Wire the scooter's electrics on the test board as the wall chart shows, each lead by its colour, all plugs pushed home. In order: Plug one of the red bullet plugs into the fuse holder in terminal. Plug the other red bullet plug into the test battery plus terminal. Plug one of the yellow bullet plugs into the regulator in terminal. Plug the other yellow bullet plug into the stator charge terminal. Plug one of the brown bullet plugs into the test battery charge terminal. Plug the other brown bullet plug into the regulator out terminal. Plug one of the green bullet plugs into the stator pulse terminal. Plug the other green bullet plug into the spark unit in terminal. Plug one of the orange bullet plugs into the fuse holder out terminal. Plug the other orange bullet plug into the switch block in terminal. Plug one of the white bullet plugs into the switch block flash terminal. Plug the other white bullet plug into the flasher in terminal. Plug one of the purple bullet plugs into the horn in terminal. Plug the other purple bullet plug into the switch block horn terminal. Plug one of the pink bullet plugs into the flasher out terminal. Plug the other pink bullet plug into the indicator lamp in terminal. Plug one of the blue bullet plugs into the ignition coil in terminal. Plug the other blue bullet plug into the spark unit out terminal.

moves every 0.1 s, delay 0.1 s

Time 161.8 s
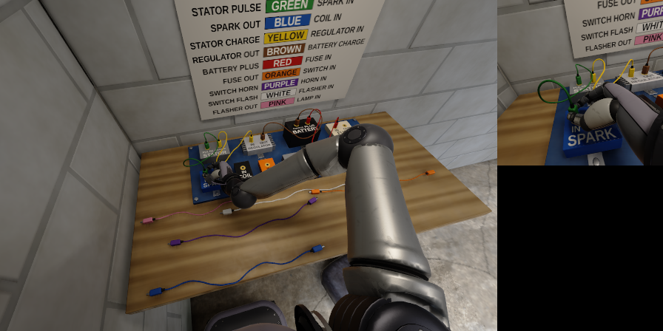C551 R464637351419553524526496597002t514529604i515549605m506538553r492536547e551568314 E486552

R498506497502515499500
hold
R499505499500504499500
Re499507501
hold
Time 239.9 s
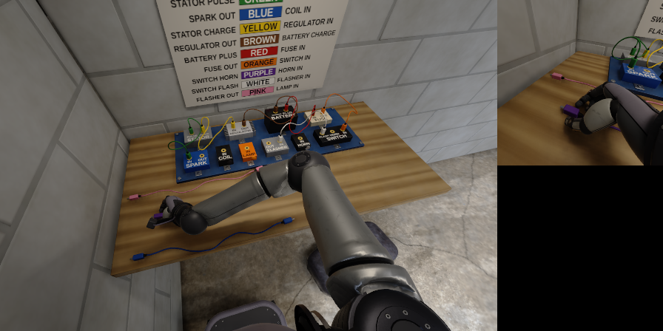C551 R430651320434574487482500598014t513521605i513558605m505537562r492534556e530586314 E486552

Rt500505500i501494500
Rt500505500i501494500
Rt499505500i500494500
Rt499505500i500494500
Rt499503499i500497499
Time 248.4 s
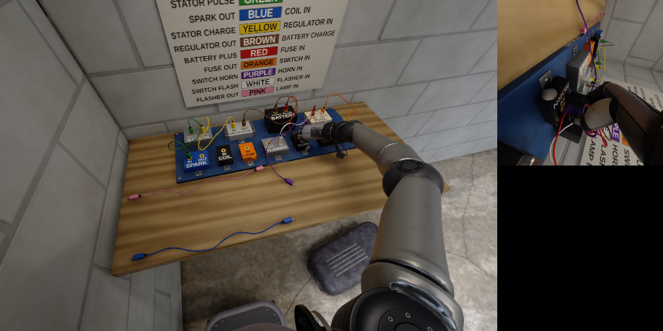C551 R551639399486564576401494488002t512529604i513549605m505538553r492536547e575581303 E486552

Rt505522491
R500504500500501500500t506524490i505475488
R500505499500508500500t506526489i505474487
R499506498499515501500t506526488
R498507498499522502500
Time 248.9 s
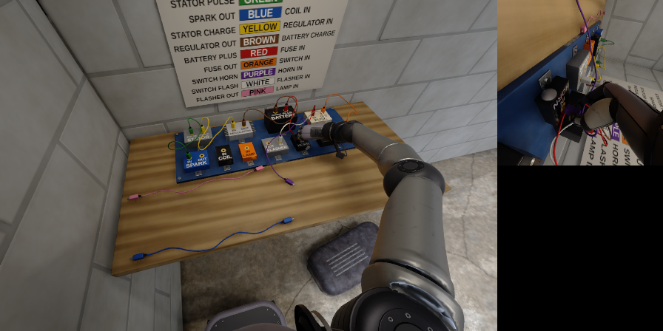C551 R551639399489564576401493491002t512529604i513549605m505538553r492536547e576581303 E486552

R498508498499522502500
R500508499499510501500
R502508500499496500500
R503508500499484499500
R502508501499480499500
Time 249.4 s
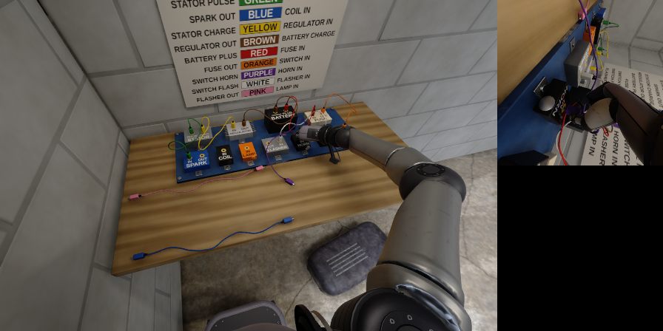C551 R551639399500564577401491507001t511530604i513550606m505538553r492536547e581579300 E486552

R500507500499490498500
R499506499499503496500
R497499499499509492500
R496494498500508488500t508524489i506473486
R496493499500504490500
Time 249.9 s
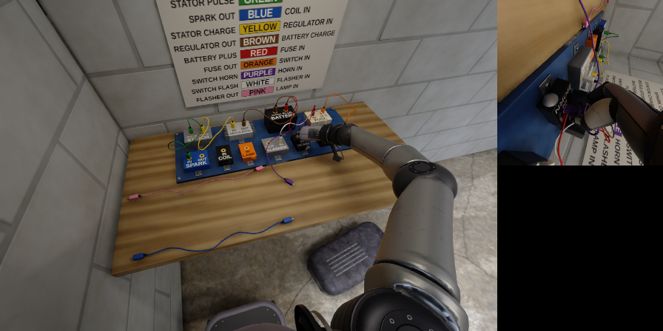C551 R551640399497564576400496499002t512530604i513550606m505538553r492536547e579580301 E486552

R497495499t506522490i505476488
R499500499500500501500t503519493i504479491
R500504499500500505500t502522491i504477489
R500505499500500506500t502525489i505475487
Rt503526487i505474486
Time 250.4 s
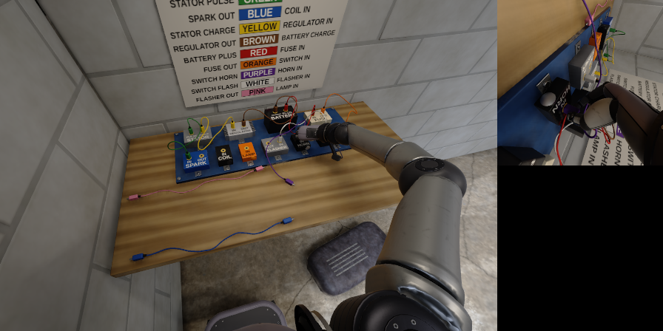C551 R550639398501564576400501501003t515528604i514549605m505538553r492536547e579577300 E486552

R500504499t504526488
hold
hold
Rt504520492i504480491
Rt501507498i501493498
Rt500499500i500501500
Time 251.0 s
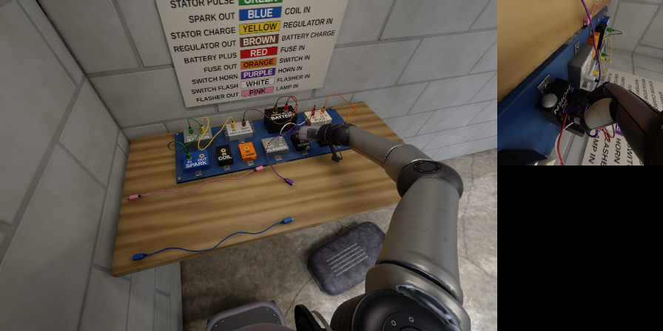C551 R551640399499564577400497501002t513529604i513549605m505538553r492536547e580578300 E486552

Rt500498500i500502500
Rt501497500i500503500
Rt501496500i500503500
Rt500494500i499506500m500498503r500499504
Rm500499503
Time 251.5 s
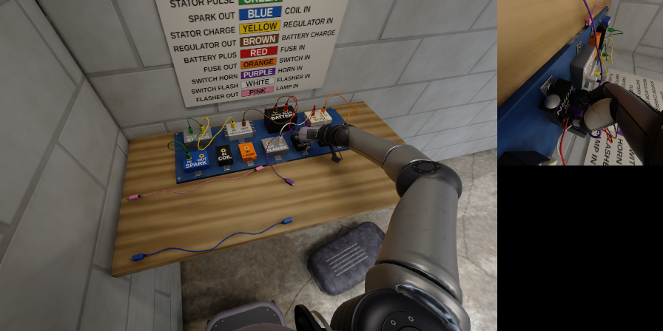C551 R551641398499565576400497501009t513524604i513554606m505538553r492536547e579579300 E486552

Ri500503500m500499506r500499504
Rr500499504
Rr500499504
R499496499500500498500m500500502r500499504
R498492497500500496500m500500502
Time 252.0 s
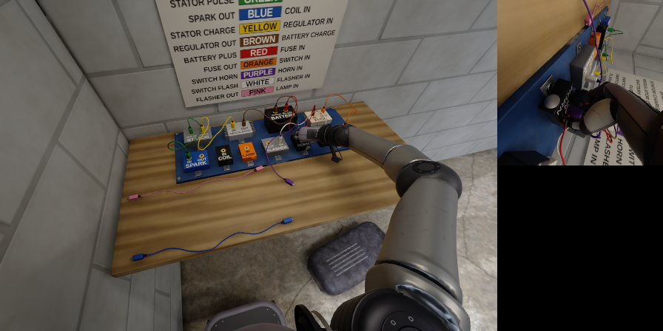C551 R551641398499565576400497501014t513520604i513558606m505536559r492534554e579579300 E486552

R498480490m500500502
R497466481m500500502
R497451471
R497441463m500501501
R495440459501503500500
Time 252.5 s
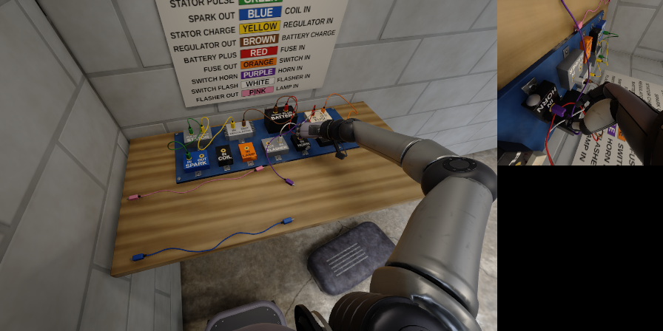C551 R550630393502564576400501501014t513520604i513558606m505536562r492534556e584571296 E486552

R494444459502505500500
R491451462504510500500e521468460
R488458466507514499500e508456468
R486464469509518499500
R487467470511522499500
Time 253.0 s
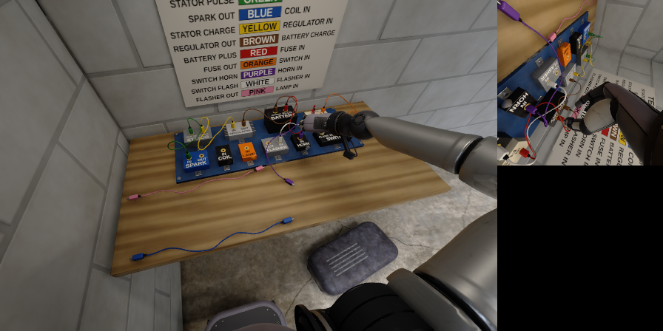C551 R548610379511561579401502512015t513520604i513558606m505537562r492534556e594556281 E486552

R490471470512527498500
R493475472512531497500
R494480474512534495500
R493486477511536493500
R491492480509536493500
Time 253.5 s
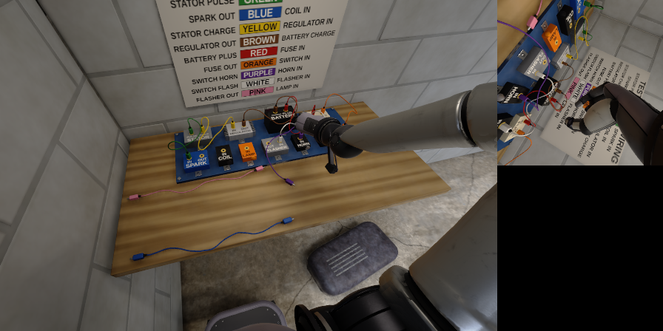C551 R544600369541548578412499547015t513520604i513558606m505537562r492534556e572524279 E486552

R489497482507537493500e405482514
R487500484505537494500e413494512
R487504485503537496500
R487508486501537498500
R486512488499536501500
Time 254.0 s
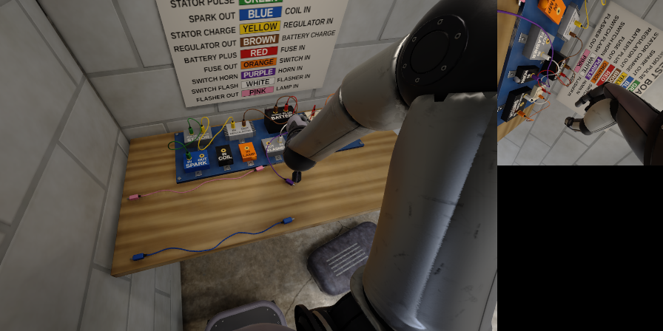C551 R542598362577538552444499583015t513520604i513558606m505537562r492534556e537515284 E486552

R486515490498536504500
R487517491497536507500
R489520492498536509500
R490523493498535512500
R491525493499534514500
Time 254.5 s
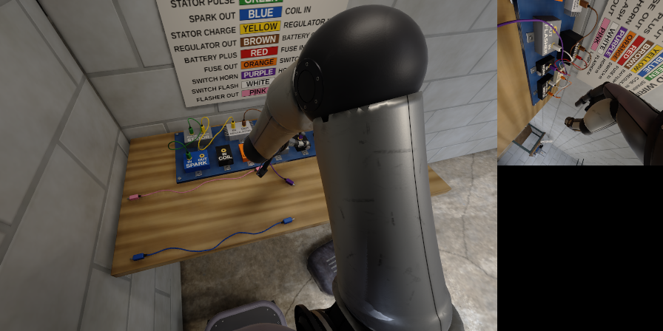C551 R539603357589543514484499599015t513520604i513558606m505537562r492534556e520521289 E486552

R493527494500533515500
R494530495502533516500
R495533496504532517500
R496536497506531517500
R496541497508530517500
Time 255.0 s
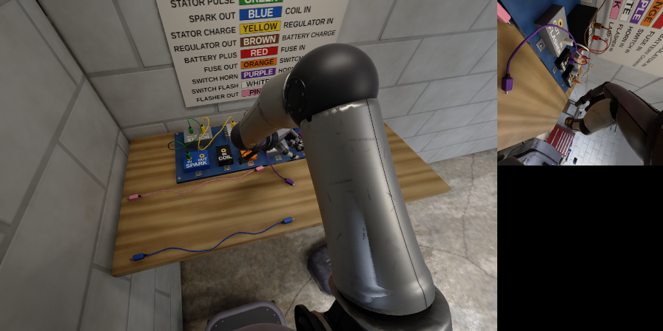C551 R536616354574562474533500594015t513520604i513558606m505537562r492534556e520531298 E486552

R498545498509529516500
R498547498508523512500
R499546498505515508500
R499536498503508504500
R499522498
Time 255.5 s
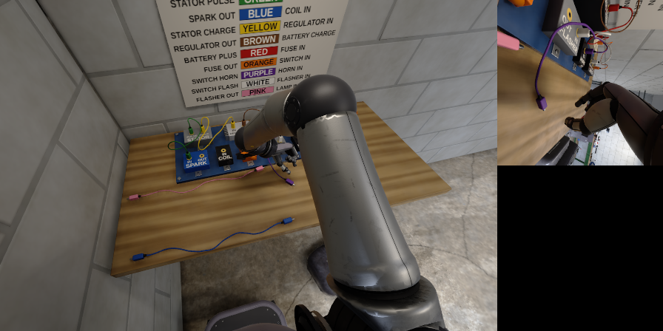C551 R534633353553575461560500580015t513520604i513558606m505537562r492534556e523543307 E486552

hold
hold
hold
hold
R500511499
R500522500
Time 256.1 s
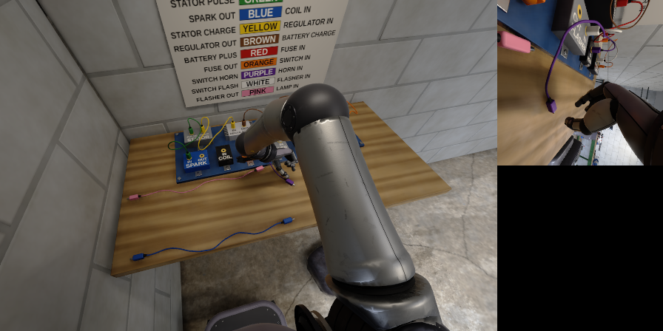C551 R534638353550577460563500578015t513520604i513558606m505537562r492534556e522547309 E486552

R500529500
R500528500
R500524499
R500518499
R499512498
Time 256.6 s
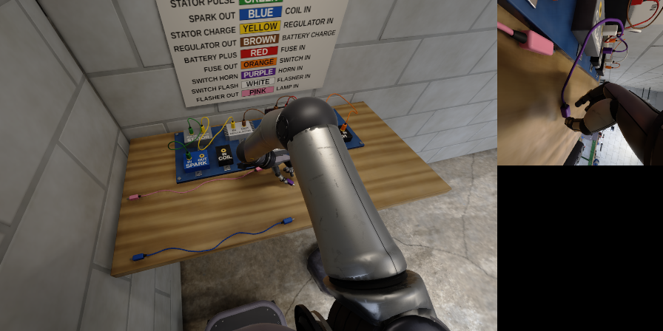C551 R534648353550577460563500578015t513520604i513558606m505537562r492534556e521554311 E486552

R499506499
hold
hold
hold
hold
Rt500504500i500494499
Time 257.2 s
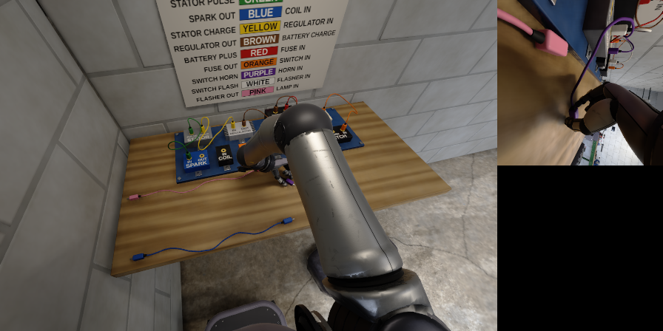C551 R534651353550577460562500578015t513520604i513558606m505537562r492534556e521557311 E486552

hold
Rt500504500i500495500
Rt499504500i500496500
Ri500496500
Rt500504500i501495500
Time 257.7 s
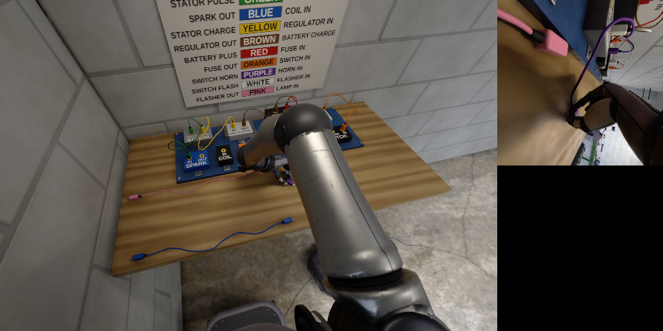C551 R534651353550577460562500578007t513525604i513552605m505537562r492534556e521557311 E486552

Rt500501500i500499500
Rt501505498i501495498m500500499r500500499
Rt501510497i501490496m500500497r500500497
Rt501512496i502488495
R500496499i502489496m500500497r500500497
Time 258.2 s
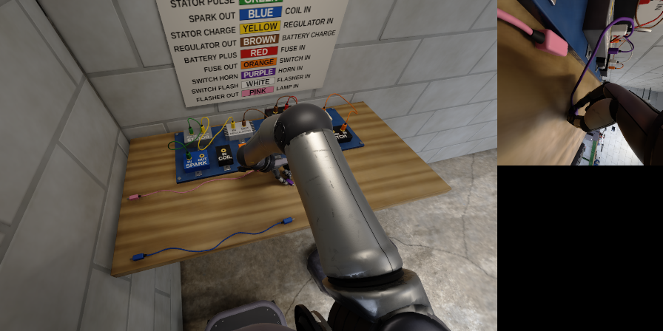C551 R534651353550577460562500578004t513527604i513549605m505537560r492534554e521557311 E486552

R500490499t501512496m500500497
R500482499r500500498
R499473499m500500497r500500498e501479494
R499473499
R499480499m500500498r500500498
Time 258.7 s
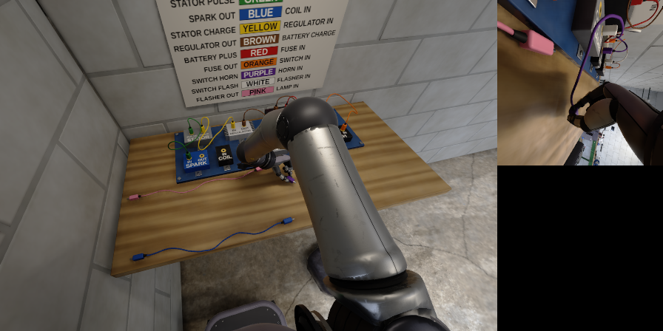C551 R534646353550577460562500578003t512527604i514549605m506537556r492534550e522553311 E486552

Rm500500498r500500498
hold
hold
Rt502511497m500501498r500501499
hold
R507496498502501503500
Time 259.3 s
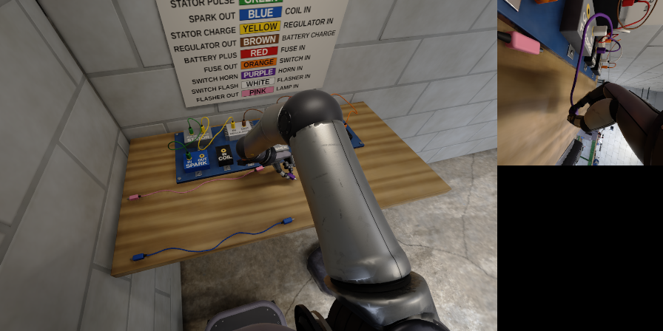C551 R534642353550577460562500578003t513527604i514549605m506538553r492534548e522550309 E486552

R521492497506502508500
R536486496511504514500r500501499
R548480497516506519500
R553477498519507522500
R554475501521508524500e556460473
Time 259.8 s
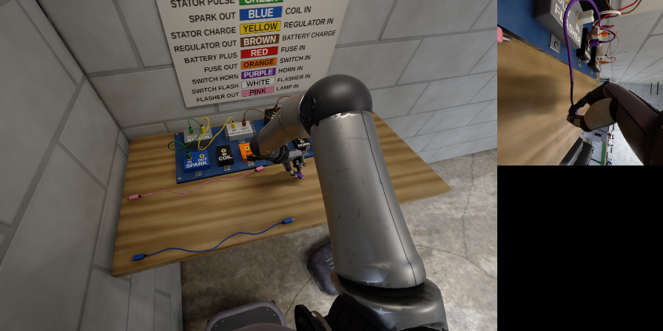C551 R543639353540585466565500576004t513527604i514549605m506538552r492536547e531541307 E486552

R552476504522508525500
R550476507522508525500
R549477510523509524500
R547478513524509523500
R546479517525509523500
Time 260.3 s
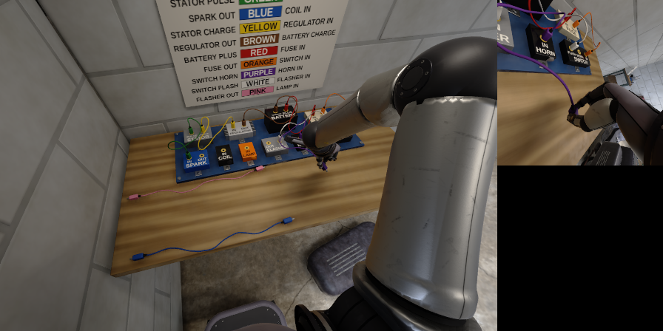C551 R562630356507599491573501569004t513527604i514549605m506538552r492536547e552528296 E486552

R543480521525509522500
R541483525525509522500
R538486530526509521500
R535490536526509520500
R531493543527509519500
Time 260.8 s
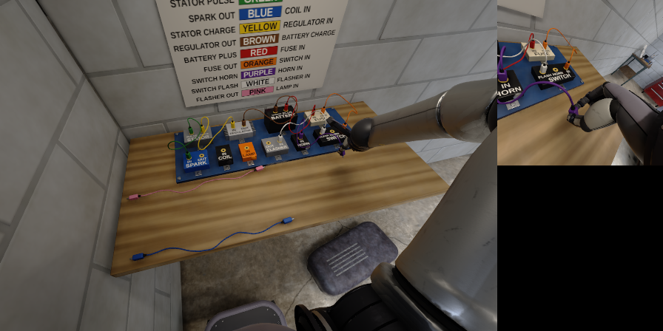C551 R577624365480596521579503561004t513527604i514549605m506538552r492536547e572530287 E486552

R526497550526509518500
R521502557526509517500
R516507562523508514500
R511512565519508511500
R505516562514506508500
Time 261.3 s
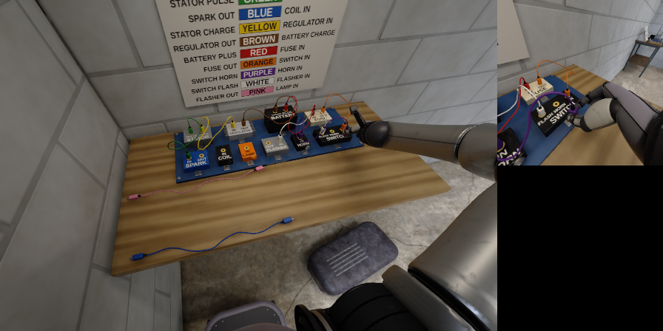C551 R586622387461573556585504553004t513527604i514549605m506538552r492536547e589551286 E486552

R498518554
R492516540
R491510524
hold
hold
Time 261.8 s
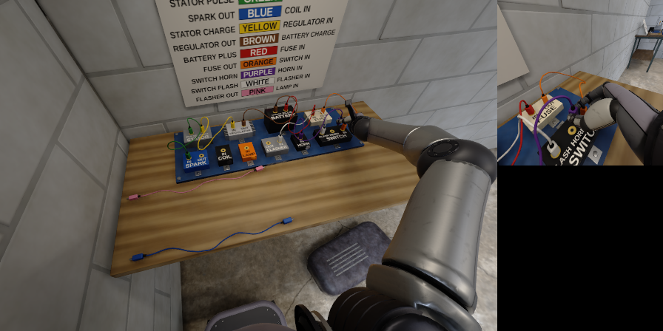C551 R587628407459563566587505549004t513527604i514549605m506538552r492536547e579565300 E486552

R498499501
hold
hold
hold
R496507497502500498500
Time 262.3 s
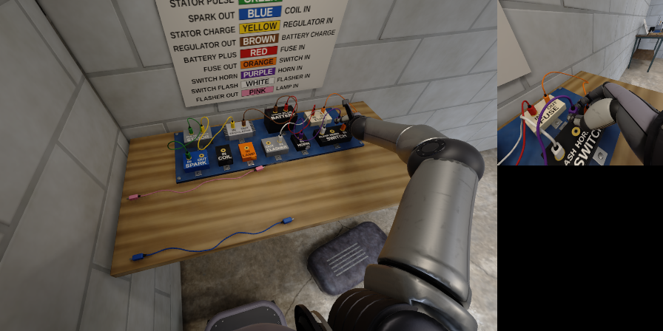C551 R587628408459563567587504549004t513527604i514549605m506538552r492536547e578566301 E486552

R494513495503500497500
R495517495503500497500
R497515497
R498512498502500499500
R498509499
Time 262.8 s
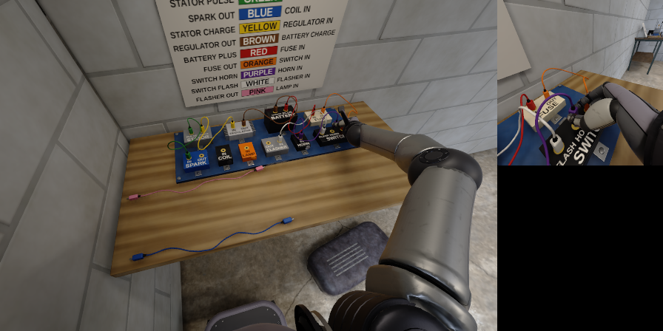C551 R585633407461562568587501549004t513527604i514549605m506538552r492536547e580570300 E486552

R499507499
R500506499
R499504499
hold
hold
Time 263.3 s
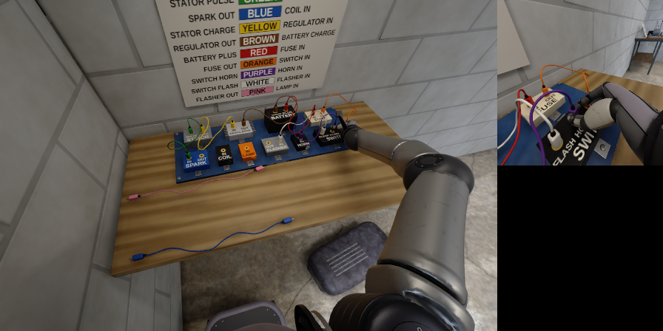C551 R585636407461561569587500549004t513527604i514549605m506538552r492536547e580574300 E486552

hold
R499501500500494499500t501514495i502487495m500500501
R500502501501491498500t502521492i503480491
R499504500501497497500t502522491i504479490
R498505499502506496500t502522491
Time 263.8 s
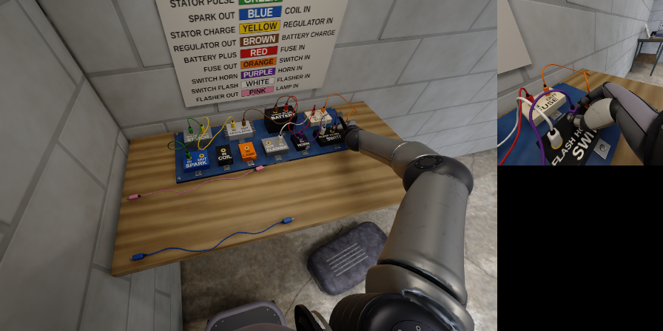C551 R585636407459561568585499552003t513528604i514549605m506538553r492536547e580575300 E486552

R496505498502515496500i503479490
R495506498501518496500
R496506499500515497500
R497505499
hold
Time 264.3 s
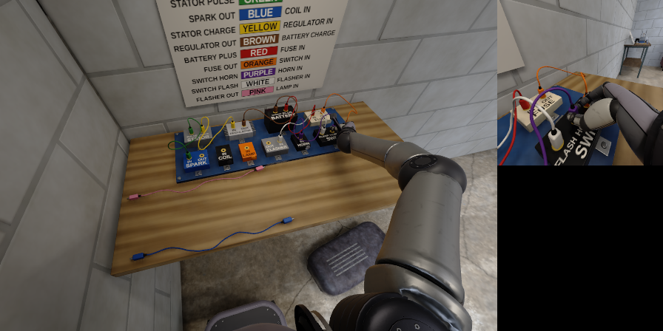C551 R585637408472561574592494540003t514528604i513549605m506538553r492536547e579575302 E486552

hold
hold
hold
R499505501500492499500t500523490i504477489m500500499
R500506501501484499500t500525489i505475488
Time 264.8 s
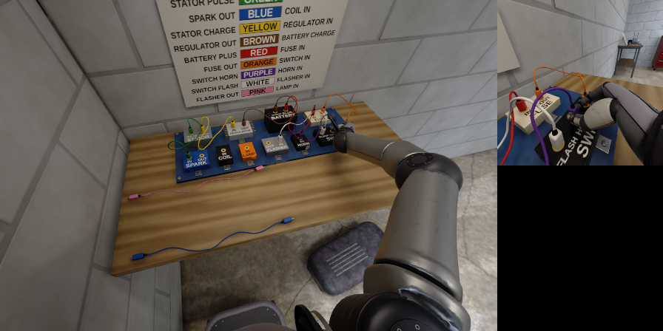C551 R585637408475561575593493536003t515528604i513549605m506538553r492536547e578575302 E486552

R501507501501478498500i505475487
R501508500500478498500
R499508499500489498500
R497509498499504499500
R497508499499516500500
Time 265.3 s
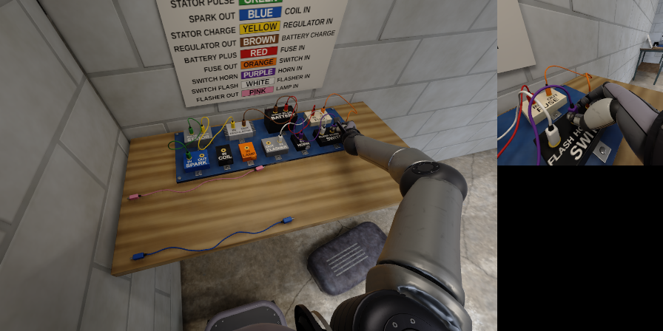C551 R585638408461560570583490555003t515528604i514548605m506538552r492536547e581579300 E486552

R497508499498520501500
R499508500497509501500
R500507500496496502500
R501500500496491505500
R501495500495493507500
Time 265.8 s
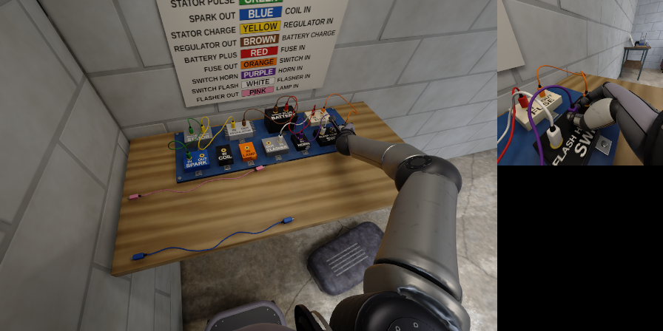C551 R585638408470561574590492543003t515528604i514548605m506538552r492536547e579576302 E486552

R500494500496496506500
hold
R498500500500499500500
R498504499502500497500
hold
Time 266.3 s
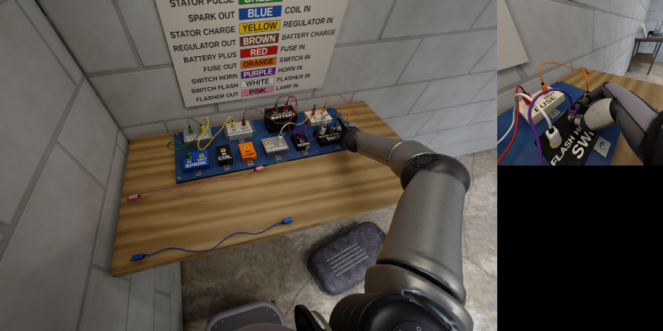C551 R585638407462562569587500549003t512528604i513548605m506538552r492536547e579574300 E486552

R499504499
hold
hold
hold
Rt501520492i504480491
Rt500507498i501493498
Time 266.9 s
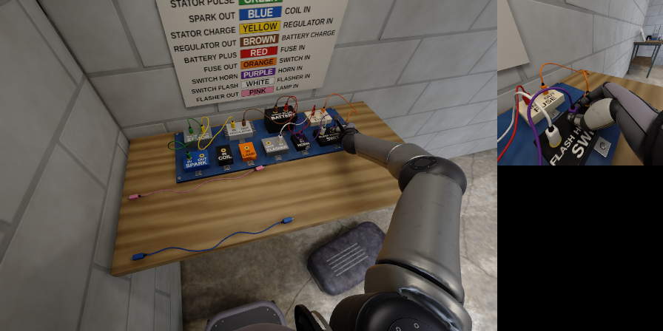C551 R585638408463561570587496549003t513528604i513548605m506538552r492536547e579576301 E486552

Rt500499500i500501500
Rt500498500i500502500
Rt500497500i500503500
Rt500496500i500504500
Rt499494500i499506500m500499504r500499504
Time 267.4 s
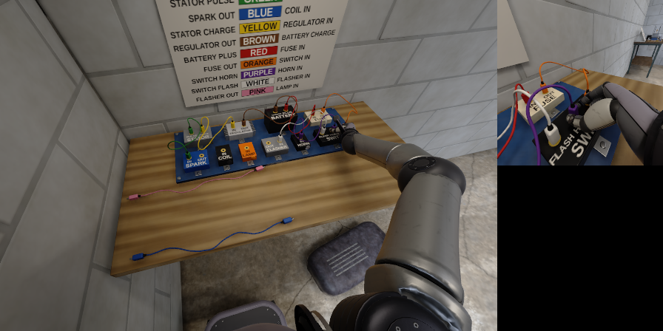C551 R585639407463562570587496549006t514526604i513551605m506538552r492536547e579576301 E486552

Rt499496500
Rm500499507r500499505
R499499499i500502500r500499505
Rm499501503r500499504
R500497499499500502500m499500502r500500503
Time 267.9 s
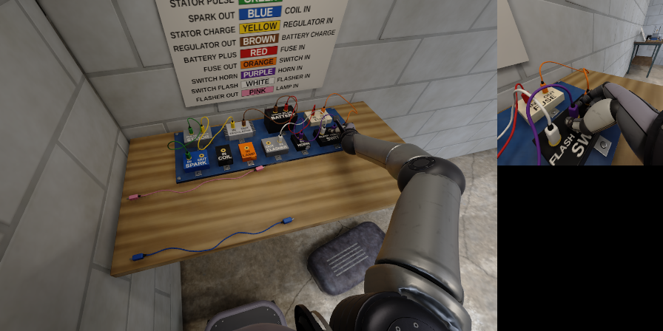C551 R585639407463562570587496549014t513520604i512558605m506537559r492534553e579576301 E486552

R501492497498500503500m500500502
R505483491
R509473482499500502500m500500502
R514459474
R515447470
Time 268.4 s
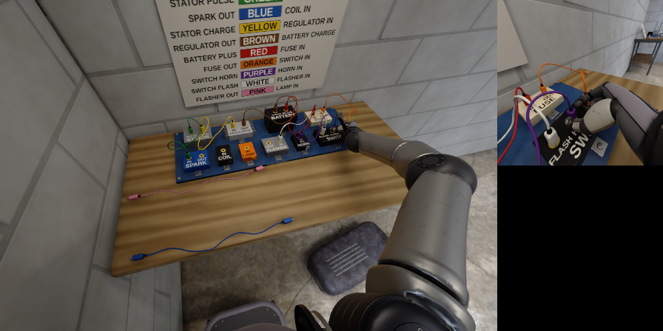C551 R586635405462562569587499549015t513520604i513558605m505537562r492534555e581572298 E486552

R514437471e531464459
R511432474e525464460
R508431480
R505435485
R503453491
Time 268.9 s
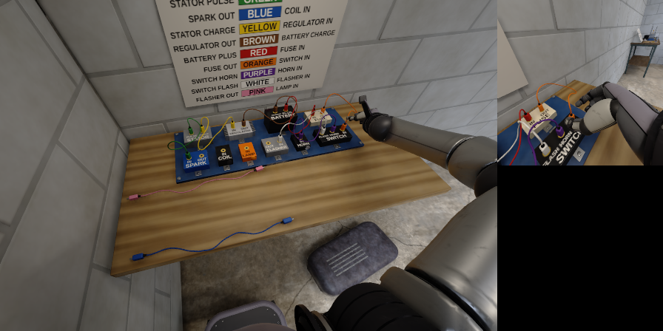C551 R592613396462561569587500549015t513520604i513558605m505537562r492534555e592558285 E486552

R502472495
hold
hold
hold
R499498499
